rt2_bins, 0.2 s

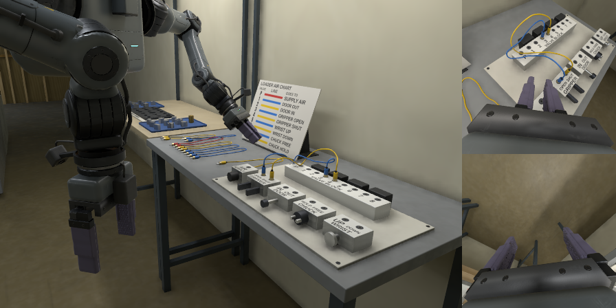R 261 -383 157, 0 0 -100, 0 100 0, 94. L 370 343 149, 73 -14 -67, -20 -98 0, 22. Base. Camera 549 -805 456, -21 93 -30, 97 23 1

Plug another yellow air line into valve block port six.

0 128 128 128 128 128 128 0 130 148 124 132 152 145 196 128 128 128
